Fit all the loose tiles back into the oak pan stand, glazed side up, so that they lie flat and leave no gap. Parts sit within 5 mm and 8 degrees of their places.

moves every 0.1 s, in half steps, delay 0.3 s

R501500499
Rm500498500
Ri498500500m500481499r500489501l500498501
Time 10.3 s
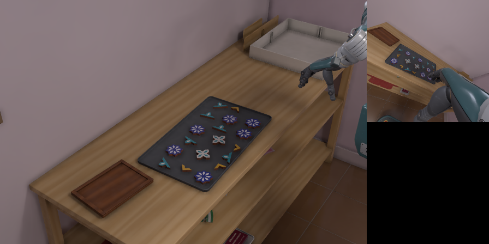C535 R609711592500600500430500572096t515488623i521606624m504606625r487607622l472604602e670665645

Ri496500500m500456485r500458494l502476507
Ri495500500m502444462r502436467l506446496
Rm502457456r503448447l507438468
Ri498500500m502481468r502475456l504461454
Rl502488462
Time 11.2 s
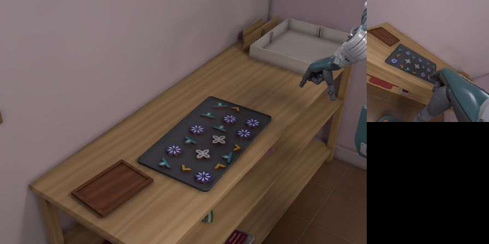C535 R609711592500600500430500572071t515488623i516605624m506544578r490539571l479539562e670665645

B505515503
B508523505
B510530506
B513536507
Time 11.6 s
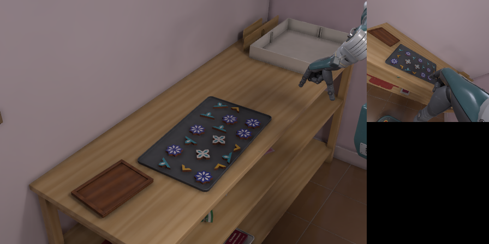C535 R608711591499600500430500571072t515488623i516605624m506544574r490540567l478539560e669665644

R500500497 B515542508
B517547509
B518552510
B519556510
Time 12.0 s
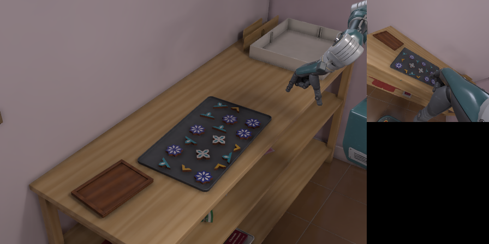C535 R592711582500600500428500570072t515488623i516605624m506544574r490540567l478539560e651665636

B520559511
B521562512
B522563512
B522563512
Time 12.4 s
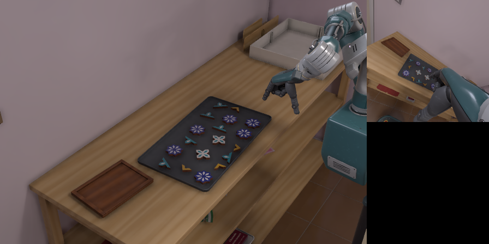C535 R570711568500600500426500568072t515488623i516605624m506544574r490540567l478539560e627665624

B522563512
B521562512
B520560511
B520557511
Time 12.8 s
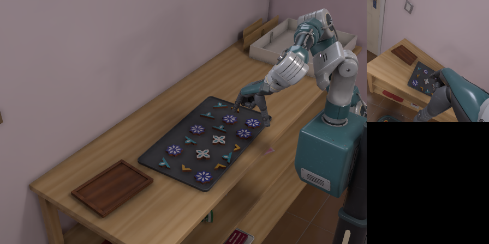C535 R544711551500600500424500565072t515488623i516605624m506544574r490540567l478539560e600665609

B519553510
B517548509
B515543508
B513538507
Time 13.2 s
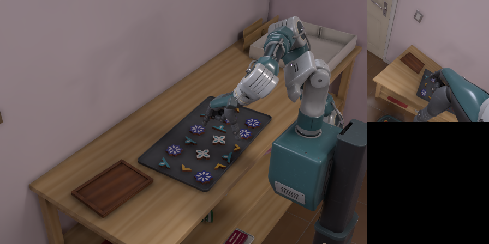C535 R522711534500600500422500562072t515488623i516605624m506544574r490540567l478539560e575665594

B511531506
B508524505
B506517504
B503510502
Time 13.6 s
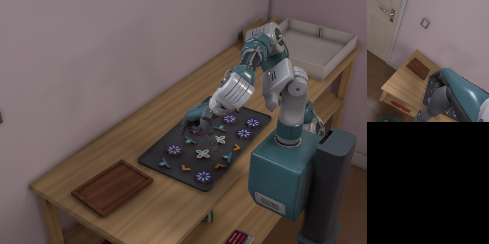C535 R507711522500600500420500561072t515488623i516605624m506544574r490540567l478539560e559665584

hold
hold
hold
hold
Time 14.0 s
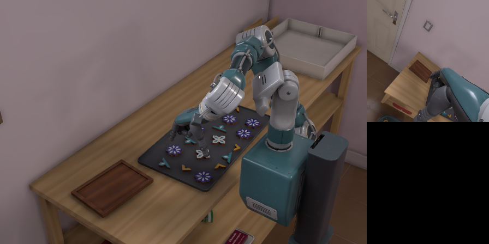C535 R502711519500600500420500560072t515488623i516605624m506544574r490540567l478539560e555665581

hold
hold
hold
hold
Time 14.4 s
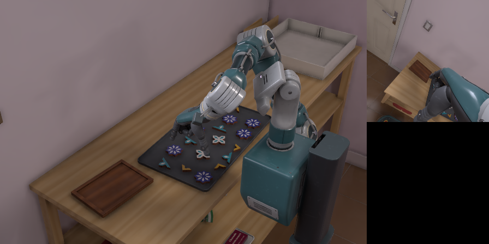C535 R503711520500600500420500560072t515488623i516605624m506544574r490540567l478539560e555665581

hold
R500498503500498500500
R497496508496496499500
R491494517493492499500
R487492527492488497500
R483492537489484497500
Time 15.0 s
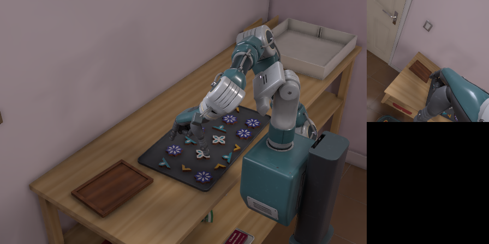C535 R503711520500600499419500559072t515488623i516605624m506544574r490540567l478539560e554666583

R479492547486480497500
R474494559484478499500
R471498571483478500500
R469506582482476501500
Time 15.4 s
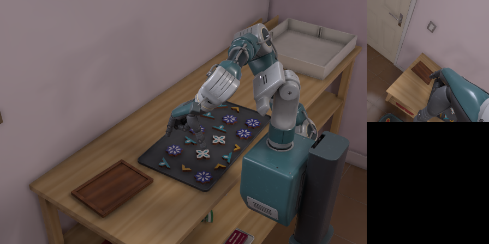C535 R499710526502600492414506551072t515488623i516605624m506544574r490540567l478539560e553670596

R466514590482476504500
R466526602483476506500
R467538609486478508500e521600606
R471552616486480511500e529612601
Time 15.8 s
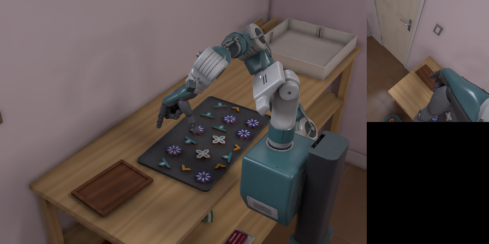C535 R493710543505598479406512533072t515488623i516605624m506544574r490540567l478539560e553683618

R475566620490484513500e545616594
R484580623493486513500e559616582
R494592622497488514500e572616570
R505602619501490513500e585612557
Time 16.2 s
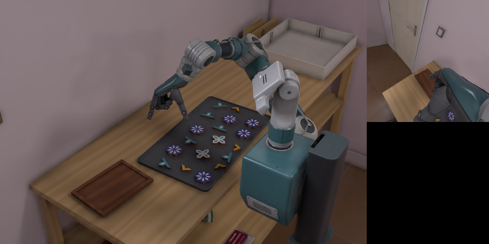C535 R486720567503595469402508517072t515488623i516605624m506544574r490540567l478539560e560706639

R517608613506492511500e589604541
R528612608510494510500e596592529
R539614599513496507500e600580519
R548612588516496504500
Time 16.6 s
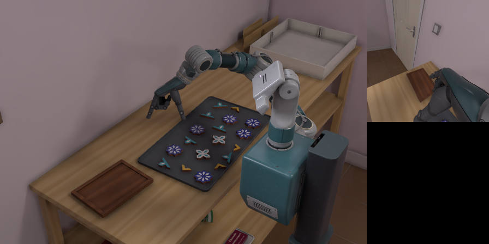C535 R485737591497595468400500509072t515488623i516605624m506544574r490540567l478539560e573724650

R555606578517496503500e596554498
R561596567518494501500e596542492
R562588557520494500500e585528486
R561576547520494497500e578516485
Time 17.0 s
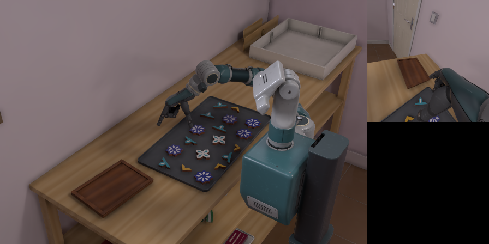C535 R495765616493597477400494504072t515488623i516605624m506544574r490540567l478539560e599745653

R556566537518494496500e569508485
R549554530516496496500e555504485
R542542523513496496500
R534530517510496496500
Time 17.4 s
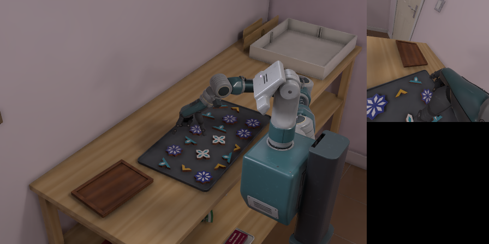C535 R508783628494599490400494498072t515488623i516605624m506544574r490540567l478539560e616749650

R523520509506496497500
R513510501504498499500
hold
hold
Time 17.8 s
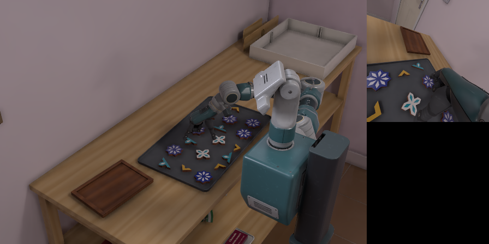C535 R517792634497600499400497495072t515488623i516605624m506544574r490540567l478539560e623748648

hold
hold
hold
R501498496
hold
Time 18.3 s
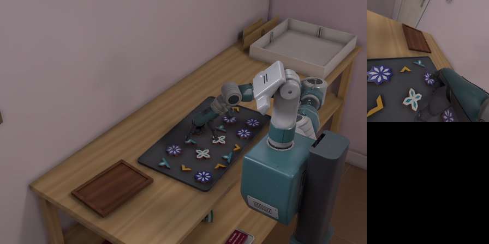C535 R518793634498600500400498494072t515488623i516605624m506544574r490540567l478539560e624748647

hold
R500508494t500501500i500499500
R500522492500502500500t500506502i499494502
R500542492t500511501i500489501
R500554494t500515501i500485501
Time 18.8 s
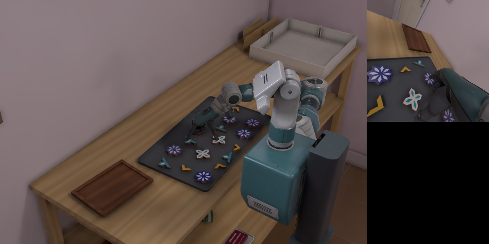C535 R518793633498600500400498494071t515488623i516605624m506544574r490540567l478539560e624748647

R500548494t500512500i500488500
R501530496t500503500i500497500r500500499
R501512496t501520499i501480499m500500498r500500497l501500498
Rt500507500i500494500m500500499r500500499l501500500
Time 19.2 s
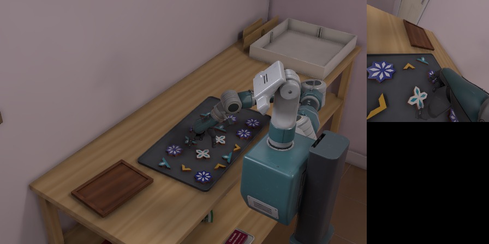C535 R518803633498600500400498495049t515503625i515590625m506544574r490540567l478539560e624751647

Rt501519499i501483499m500500498r500500498l500500498
Rt499491500i499510500m500500501r500500501l500500501
hold
Rt499488500i499512500
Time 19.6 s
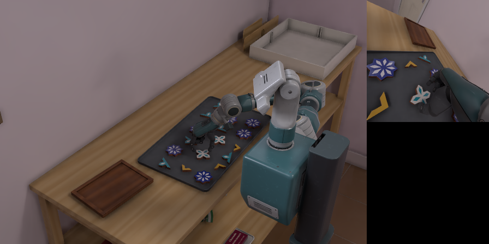C535 R518805632498600500400498495031t516514625i516578625m506544573r490540565l479539559e624751647

R499500499
R500504500
R499508501
R499510499
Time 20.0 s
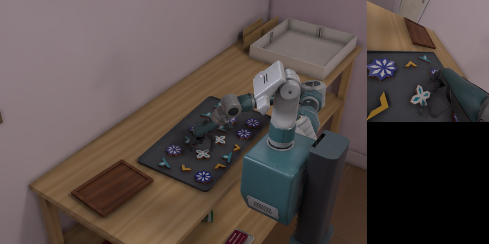C535 R518805632498600500400498495043t515507625i515587625m506544574r490540566l479539559e624751647

R500512497
R501512496
R500510497
R500510497
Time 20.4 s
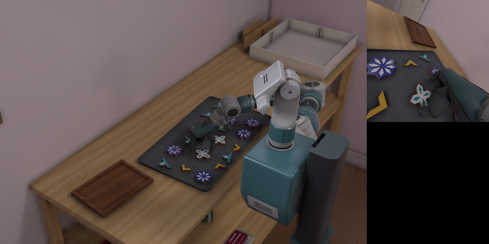C535 R518807633498600500400498495044t515506625i515587625m506544574r490540566l479539560e624752647

R500510497
R500506497
R500504497
R500506497
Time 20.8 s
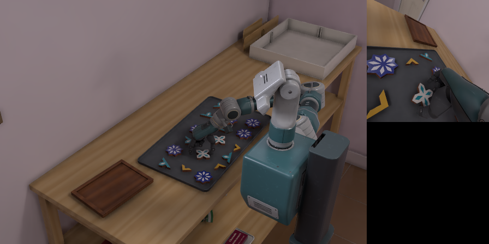C535 R518810633498600500400498495044t515506625i515587625m506544574r490540566l479539560e624753647

R500506497
R500498497
R501498499
hold
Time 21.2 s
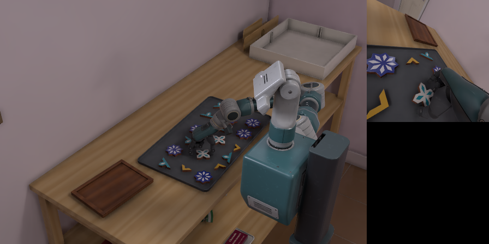C535 R518811633498600500400498495045t515505624i515587625m506544574r490540566l479539560e623753647

hold
hold
hold
hold
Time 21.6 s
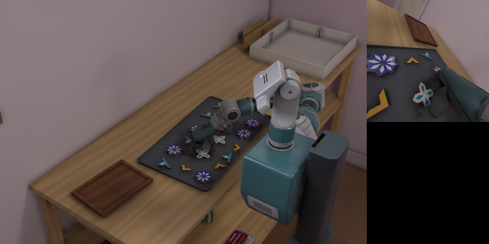C535 R518810633498600500400498495044t515506624i515587625m506544574r490540566l479539560e624753647

hold
hold
Rt500505500i500495500
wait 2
Rt500504500i500495500
Ri500495500
Rt500503500i500495500
Rt500503500i500495500
Rt500504500i500495500
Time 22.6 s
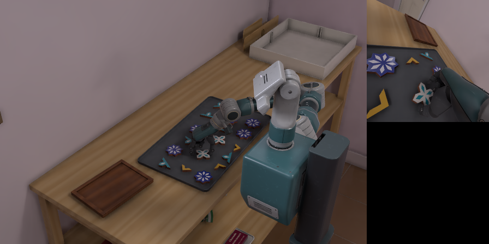C535 R518810633498600500400498495036t515511624i515581625m506544574r490540566l479539560e624753647

Rt500504500i500495500
Rt500504500i500495500
Rt500504500i500495500
Rt500505500i500495500
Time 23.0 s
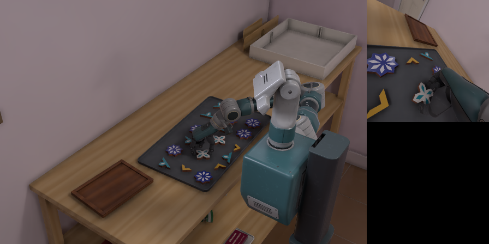C535 R518810633498600500400498495029t515515624i515575626m506544574r490540566l479539560e624753647

Rt500505500i500495500
Rt501505500i500494500
Rt500505500i500494500
Rt500503499i500496499
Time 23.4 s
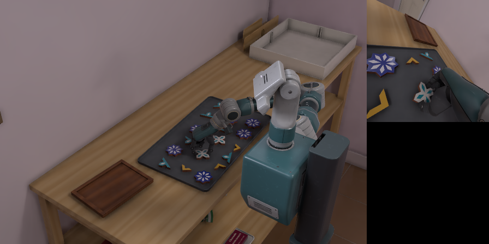C535 R518810633498600500400498495022t515519625i515569626m506544574r490540566l479539560e624753647

Rt501508499i501493498m500500498r500500498l500500499
Rt501512497i501489496m500500497r500500497l501500497
Rm500500497
Rt501514497i501488497m500500497r500500497l501501497
Rm500500497r500500497l501500498
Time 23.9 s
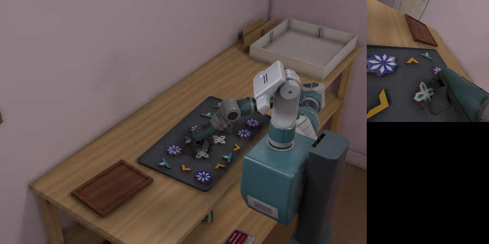C535 R518810633498600500400498495019t515521625i515566625m506544572r490540564l479539558e624753647

Rm500500497l500500498
Rt500512498m500500497r500500497l500500498
R500490497
R500478497i502488497m500500497r500501497l500501498
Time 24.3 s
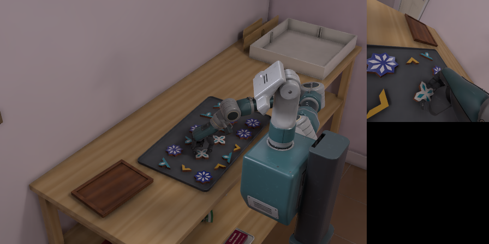C535 R518810633498600500400498495018t515522624i515566625m506544569r490540561l479540555e624753647

R490464490
R472454477m500500497r500501498l500501498
R445456462
R420470447
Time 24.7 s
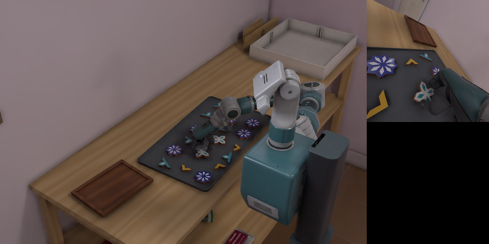C535 R517806633498600500400498495018t514522624i515566625m506544565r490541558l478540553e623752647

R404484437m500501499r500501499l500501499
R400494433
R401498432e378526497
R404498432r499501499
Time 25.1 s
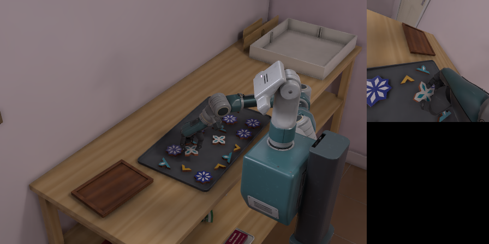C535 R501800623498600500400498495018t514522624i515566625m506544563r490541557l478541551e604758651

R403496433
R401498435
R401500435
R403498433
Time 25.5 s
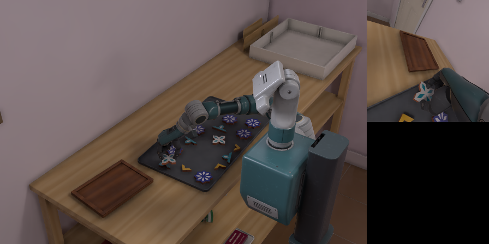C535 R480800609498600500400498495019t514522624i515566625m506545563r490542556l478542551e577764649

R403498433e396498449
R401498435501500501500e400494442
R401498435e404492435
R403500433e410490429
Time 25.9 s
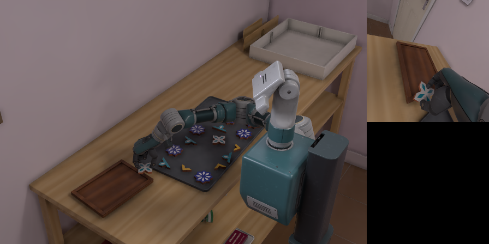C535 R458800596499600500400499495019t514522624i515566625m506545563r490543556l478542551e553765639

R410502440
R427506452
R449506466
R469508480
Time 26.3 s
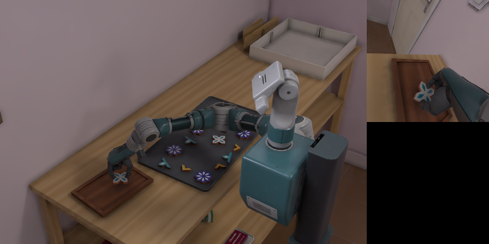C535 R439800584499600500400499495019t514522624i515566625m506545563r490543556l478542551e537763628

R484506490
R496504496
hold
hold
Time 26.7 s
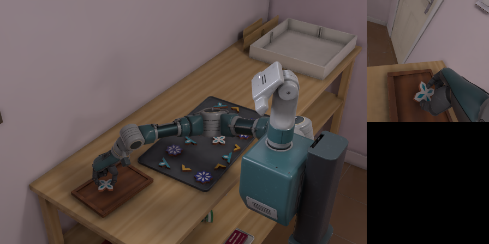C535 R428802578498600500400498495019t514522624i515566625m506545563r490543556l478542551e527763617

hold
hold
R497508503499502499500
R496520507496504499500
R497526506
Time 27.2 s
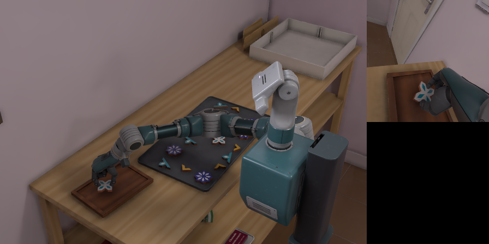C535 R428802578498600500400498495019t514522624i515566625m506545563r490543556l478542551e527763617

R499524501
R501518499
R503510497
R501504499
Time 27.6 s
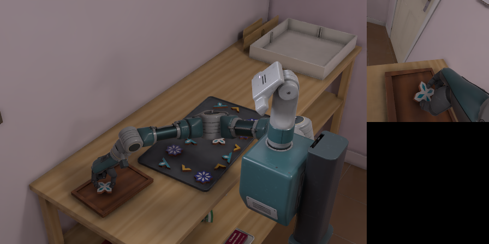C535 R427805579499600498400499497019t514522624i515566625m506545563r490543556l478542551e527765616

hold
hold
hold
hold
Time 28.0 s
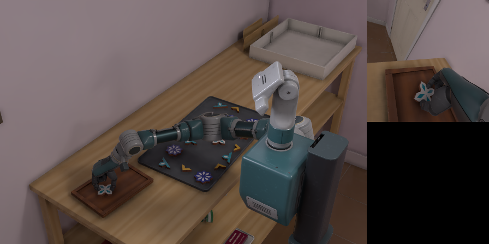C535 R428808579498600498400498497019t514521624i515566625m506545563r490543556l478542551e528766616

Rt501506499i501494499
Rt500501500i500499500
Rt500499500i500501500
Rt500498500i500502500
Rt500498500i500502500
Rt500497500i500503500
Rt500492500i500510500m500499504r500500503l501498502
Rt501492500i500509500m500498507r500499504l500499502
Rt501492500i500506500m500498508r500498507l501498505
Rm500500506l500499503
R501492499m500501504r500500504l501498504
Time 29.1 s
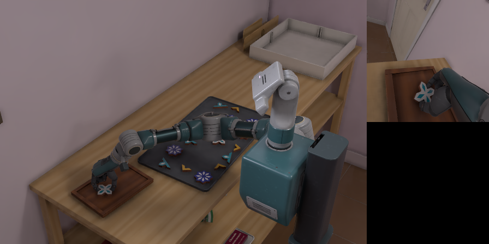C535 R427808579499600498400499497025t514517624i515572626m506545564r490542556l478542551e528766616

R501478499t500499500m500501503r500500502l501499503
R513464507t500503500r500500502
R535460521500502500500t500506500r500500502
R562468543r500500502l500500501e545490560
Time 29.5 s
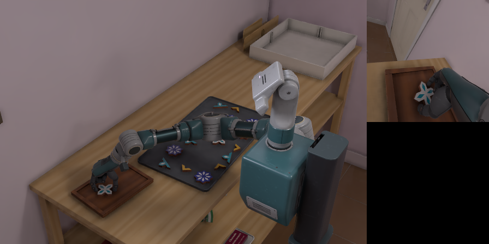C535 R428808579499600498400499497035t515510624i515578626m506543572r490541563l478539556e528766616

R585480560500502500500l500500501e569498575
R596492568500502500500e580504575
R600498570500504497500
R600500570
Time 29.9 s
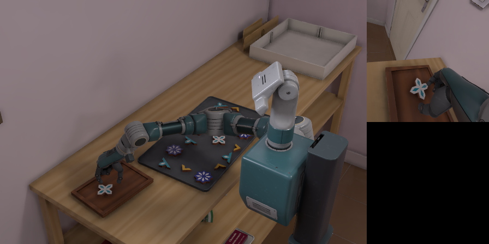C535 R437800585498600499400498498030t515515624i515578626m506544574r490541566l479539559e537764628

R599500568501502499500
R599502568501502499500
R599500568
R600502570499502499500e613486537
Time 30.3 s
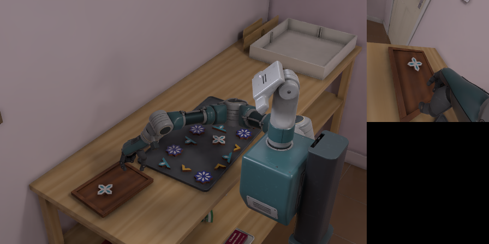C535 R458799601498600499400498500030t515516624i515578626m506544574r490541566l479539559e558765642

R600500570499504499500e619478532
R599500568501504499500
R597500570
R597500570501502499500
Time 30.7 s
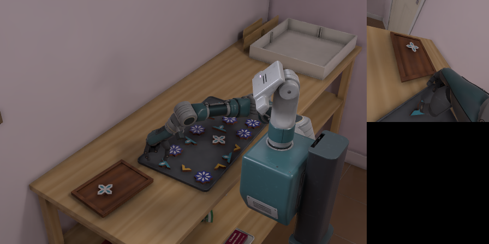C535 R477799614498600499400498502030t515516624i515578626m506544574r490541566l479539559e577764648

R599500568500504500500
R599500568
R597500570500502497500
R596500568501504499500
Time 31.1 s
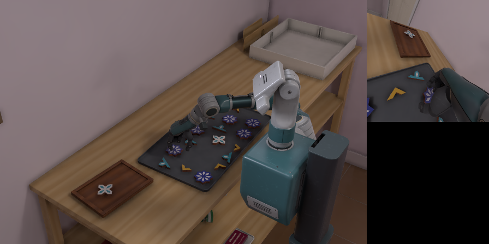C535 R502800631498600500400498504030t515516624i515578626m506544574r490541566l479539559e610757650

R596502568
R589508561500502500500
R572516550500502500500
R548522534
